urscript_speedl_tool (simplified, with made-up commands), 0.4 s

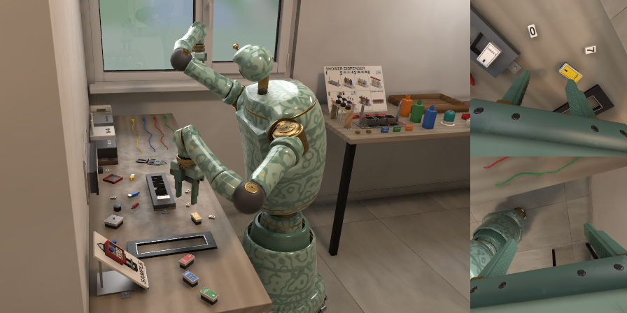R -159 493 2078, 0 100 0, -29 0 96, 110. L -126 711 1273, -2 100 0, 79 2 -61, 59. Base. Camera 789, 2 40 92, 100 -5 0

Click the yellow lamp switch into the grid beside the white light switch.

right: speedl(in_tool([0.000, 0.000, 0.000, 0.00, 0.00, 0.00]), a=5)
right: rq_move(0)
left: speedl(in_tool([0.003, 0.099, 0.000, -0.01, 0.02, 0.84]), a=5)
left: rq_move(119)
set_base([0.000, 0.000, 0.000])
